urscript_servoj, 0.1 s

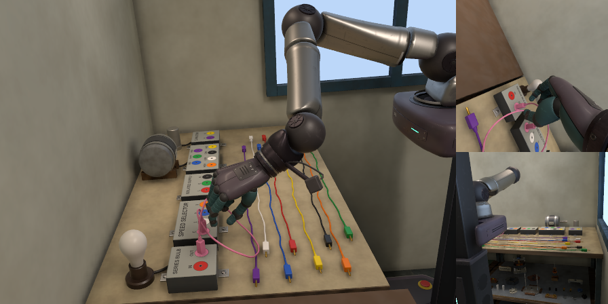R joints 9 74 64 95 42 -61 -101, 622 282 128, 37 -20 -91, 86 44 26, 11, tips 16 28 124, 15 65 125, 7 43 74, -10 40 66, -22 39 59. Torso joints 716. Base. Camera 600 985 580, 0 -92 -40, -100 3 -8
servoj([0.1507, 1.2962, 1.1243, 1.6612, 0.7341, -1.0718, -1.7579])
rq_move(227)
set_thumb([0.016, 0.028, 0.124])
set_index([0.015, 0.065, 0.125])
set_middle([0.007, 0.043, 0.074])
set_ring([-0.010, 0.040, 0.066])
set_little([-0.022, 0.039, 0.059])
set_torso([0.716])
set_base([0.000, 0.000, 0.0000])

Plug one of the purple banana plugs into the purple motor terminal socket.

servoj([0.2364, 1.3357, 1.1944, 1.7273, 0.7577, -1.0517, -1.6313])
set_thumb([0.015, 0.028, 0.124])
set_little([-0.021, 0.039, 0.059])
